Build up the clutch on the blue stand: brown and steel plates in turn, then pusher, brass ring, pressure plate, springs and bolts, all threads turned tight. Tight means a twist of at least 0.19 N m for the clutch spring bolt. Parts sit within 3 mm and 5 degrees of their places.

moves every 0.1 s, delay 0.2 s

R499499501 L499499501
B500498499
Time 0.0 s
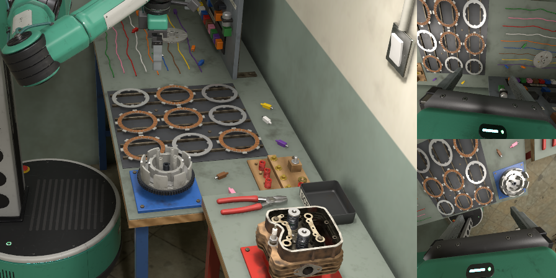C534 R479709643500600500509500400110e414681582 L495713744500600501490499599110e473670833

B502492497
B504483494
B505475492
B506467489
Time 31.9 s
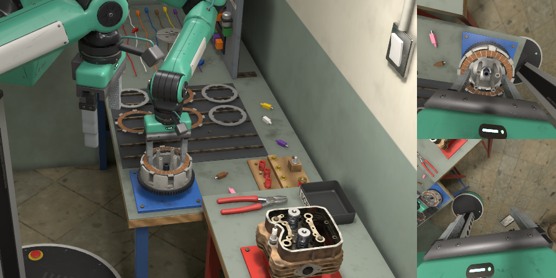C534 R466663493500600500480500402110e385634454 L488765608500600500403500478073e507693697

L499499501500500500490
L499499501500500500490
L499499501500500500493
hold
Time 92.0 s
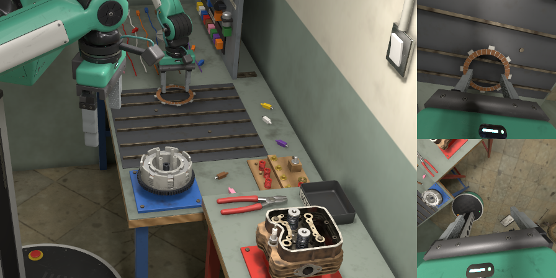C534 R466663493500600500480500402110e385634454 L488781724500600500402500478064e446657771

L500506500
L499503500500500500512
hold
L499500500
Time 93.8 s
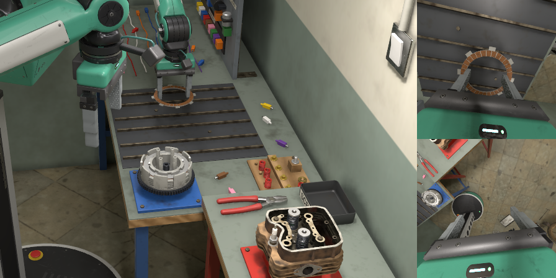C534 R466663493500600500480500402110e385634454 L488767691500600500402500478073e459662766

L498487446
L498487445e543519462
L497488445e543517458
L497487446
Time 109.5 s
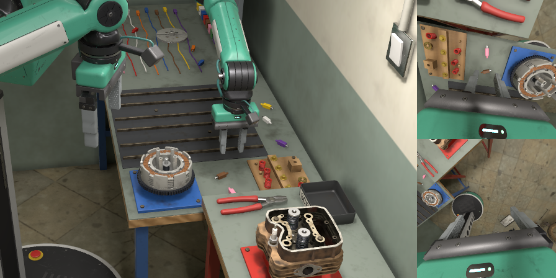C534 R466663493500600500480500402110e385634454 L532759614499600501402499478036e510681701

L553513507
L554513506
L553512506
L547512505
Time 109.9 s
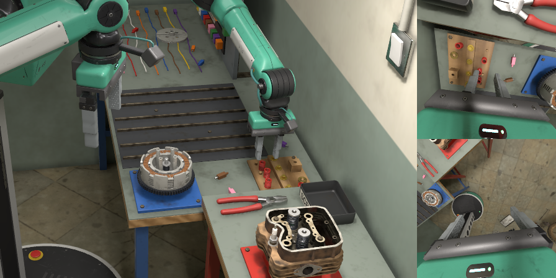C534 R466663493500600500480500402110e385634454 L555765617499600501402499478036e512682694

L538513504
L522514503
L508515502
L500511501
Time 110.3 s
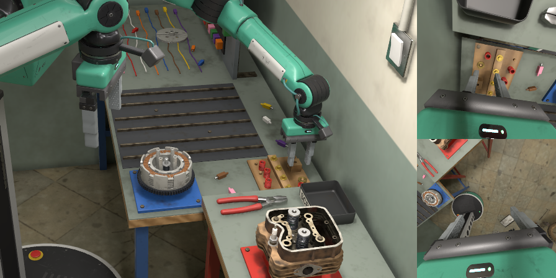C534 R466663493500600500480500402110e385635454 L576770620499600500402499478036e513685680

L499505501
hold
hold
hold
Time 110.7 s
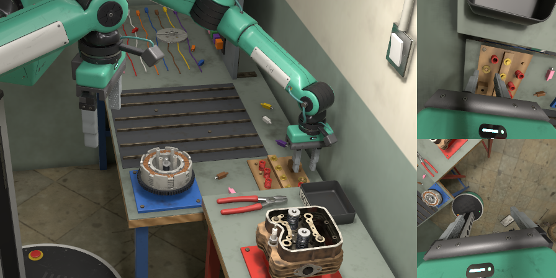C534 R466663493500600500480500402110e385634454 L579775620500600500402500478036e512687676

hold
hold
L498499501
hold
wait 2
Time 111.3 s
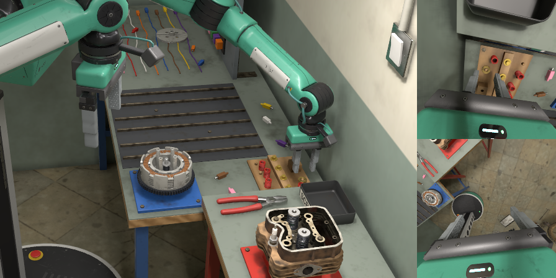C534 R466663493500600500480500402110e385634454 L578775620500600501402500478036e512687676

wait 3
L499504501499500500500
L500509501
L500512501
L499512501
L499512501
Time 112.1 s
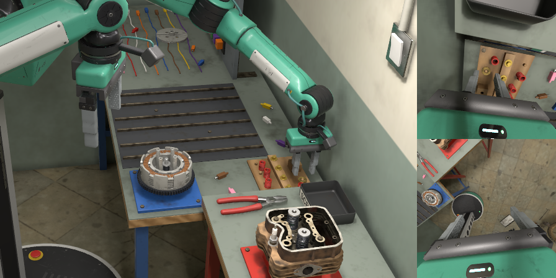C534 R466663493500600500480500402110e385634454 L579778620499600500402499478036e512688675

L499510501
L499507501
hold
L499500501
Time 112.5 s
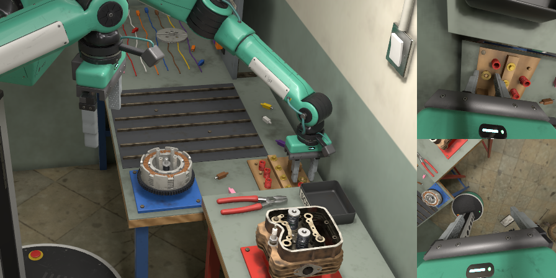C534 R466663493500600500480500402110e385634454 L579783620499600500402499478036e510691672

L499499501500501499479
hold
L499499501500500500500
hold
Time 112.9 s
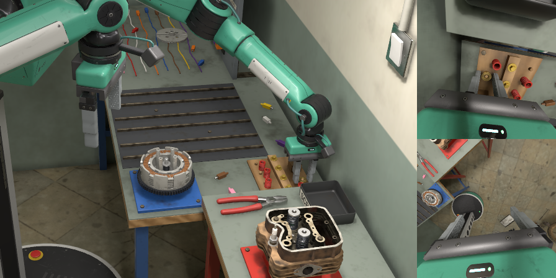C534 R466663493500600500480500402110e385634454 L579784620500600500402500479023e510691671

hold
L498499501500500500492
hold
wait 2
L499493501
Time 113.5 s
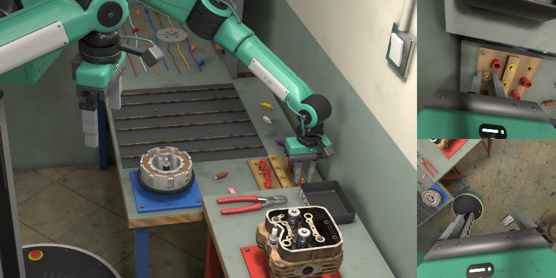C534 R466663493500600500480500402110e385634454 L579784620500600500402500478023e510691671

L498487501
L492482501
L482479500
L469477498
L457478497
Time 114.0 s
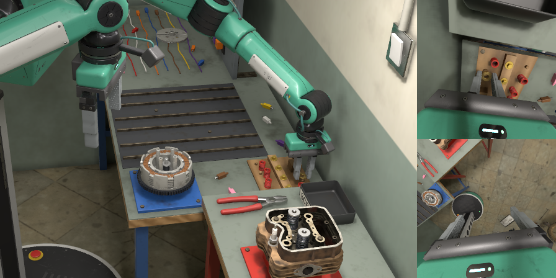C534 R466663493500600500480500402110e385634454 L577780619500600500402500478023e511689675

L450480497
L449482496
L449483495
L448484495
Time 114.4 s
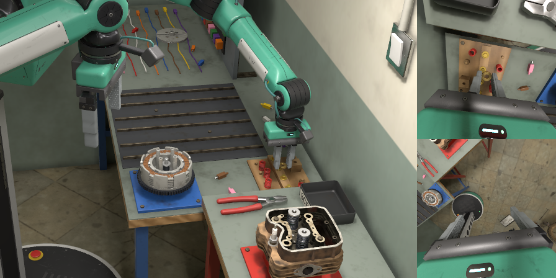C534 R466663493500600500480500402110e385635454 L561771618501600500402501478023e511685691

L448485495
L448486496
L448486496
L448486496
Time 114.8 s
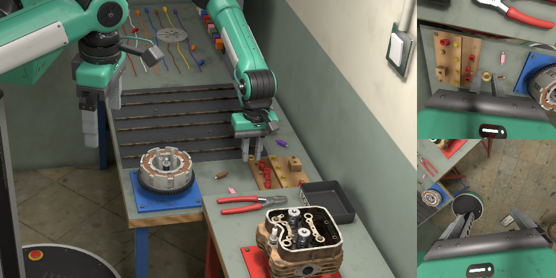C534 R466663493500600500480500402110e385634454 L539764615501600500402501478023e510683699

L448486495
L448486496e501500499
L448489496e501501496
L448493496
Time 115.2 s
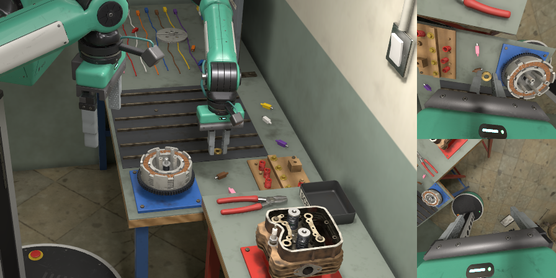C534 R466663493500600500480500402110e385634454 L517758612501600500402501478023e509683703

L451497495
L457500496
L470503498
L485505500
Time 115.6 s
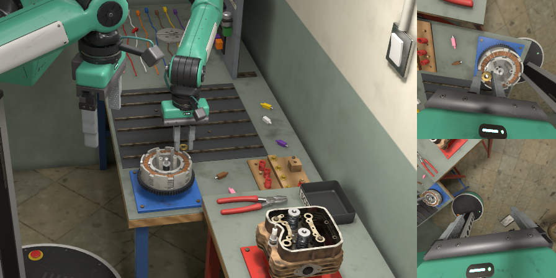C534 R466663493500600500480500402110e385634454 L496755609501600500402500478023e509685700

L494505500
L498504501
hold
hold
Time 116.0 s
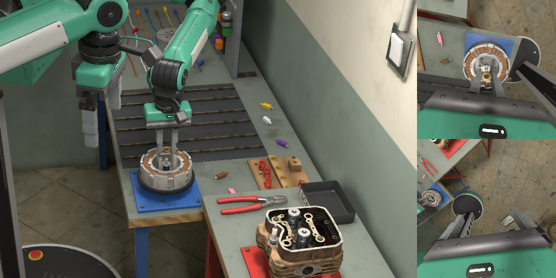C534 R466663493500600500480500402110e385634454 L488757608500600500402500478023e509689698

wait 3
L500500501
hold
hold
L500499501
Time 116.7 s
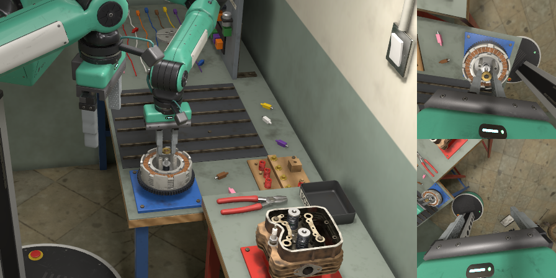C534 R466663493500600500480500402110e385634454 L488757608500600500402500478023e508689698

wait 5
L499503501
L498507500
L498509500
L499509501
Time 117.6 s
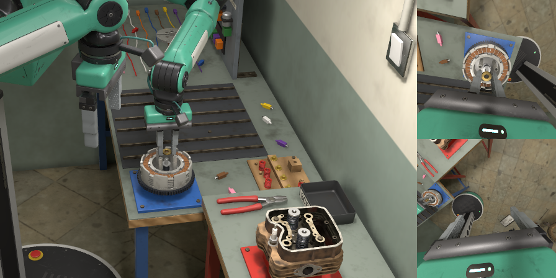C534 R466663493500600500480500402110e385634454 L488759608500600500402500478023e508689698

L500509501
L500508501
L499505501
hold
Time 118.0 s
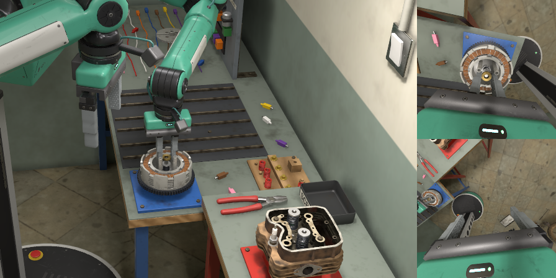C534 R466663493500600500480500402110e385634454 L488763608500600500402500478023e507691697

hold
hold
L500503501
L500506501
L499505501
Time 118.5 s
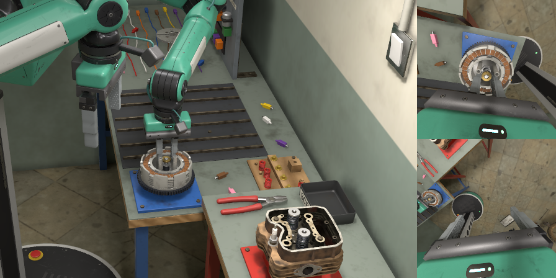C534 R466663493500600500480500402110e385634454 L488764608500600500402500478023e507692697

hold
L499501501
L499501501500500500510
L500501501500500500508
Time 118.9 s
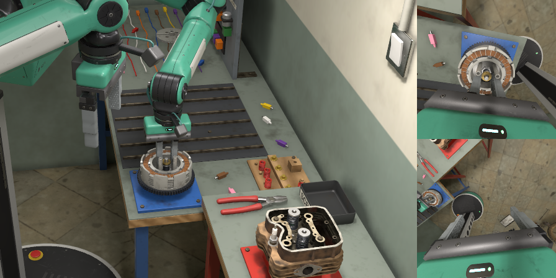C534 R466663493500600500480500402110e385634454 L488766608500600500402500478023e507693697

hold
L499499501
hold
hold
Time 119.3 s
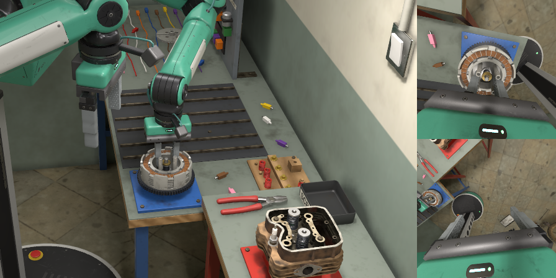C534 R466663493500600500480500402110e385634454 L488766608500600500402500478031e507693697

hold
L499491501
L499481502
L500471504
L500467508
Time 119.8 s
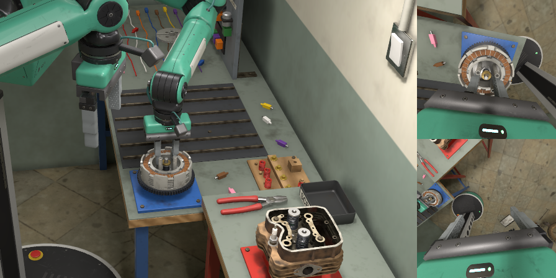C534 R466663493500600500480500402110e385634454 L488764608500600500402500478031e507693697

L499478522e502483520
L499493537
L499501550500501500500
L499503556
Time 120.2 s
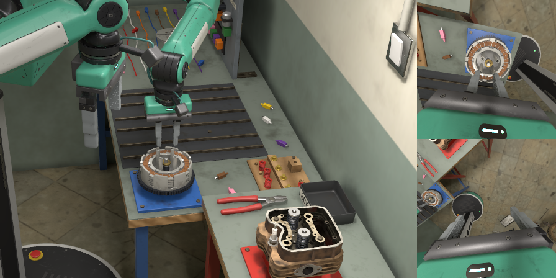C534 R466663493500600500480500402110e385634454 L488754614500600500402500478031e508687702

L499504557500501500500
L499505557500501500500
L499505558e469481555
L499504558500501500509e465479551
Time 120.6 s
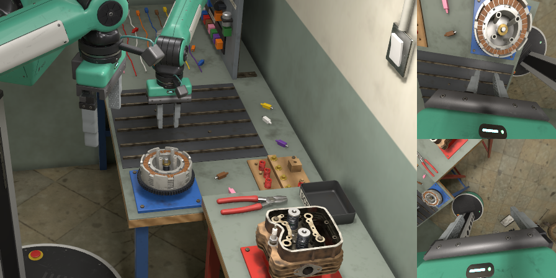C534 R466663493500600500480500402110e385634454 L487755637500600499402500480031e500682724

L499504558e461477549
L499504558501501500500
L499504557
L499505557500501500500
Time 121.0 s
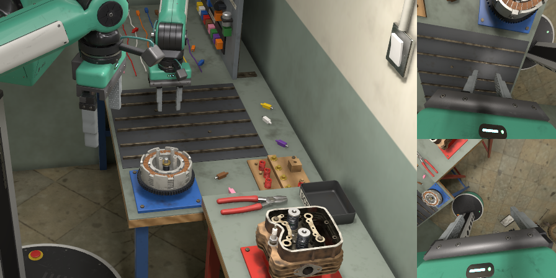C534 R466663493500600500480500402110e385635454 L486757662500600499402500481040e484673747

L499505557500501500500
L499504557500501500500
L499504557500501500500
L500504557
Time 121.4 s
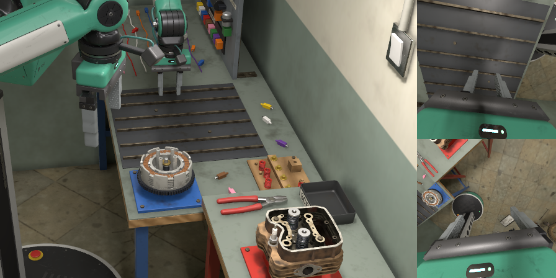C534 R466663493500600500480500402110e385634454 L485759686500600499402500483040e463663764

L499504557501501500500
L499504557
L499504558500501499500
L499504557500502499500
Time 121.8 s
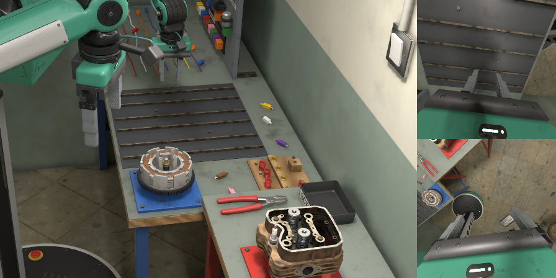C534 R466663493500600500480500402110e385634454 L485761711500600500401500484040e443653772

L500504557e473488504
L500504557e477492502
L499504556500501500500e482492501
L499504557e484493501
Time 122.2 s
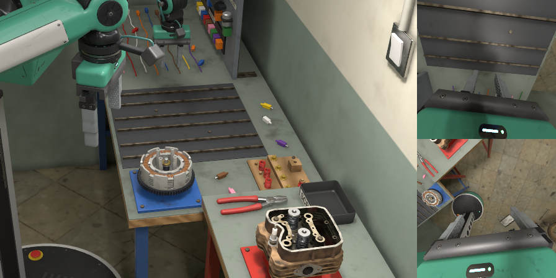C534 R466663493500600500480500402110e385634454 L484763735500600500401500486040e429646774

L499504557
L499504557501501500500
L499504557
L499504557500501500500
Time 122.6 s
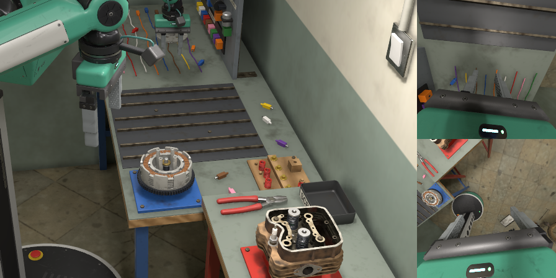C534 R466663494500600500480500402110e385634454 L483765760500600499401500487040e422643775

L499504557500501499500e500503500
L499504557501502499500e502506500
L499503557e507510501
L499503556
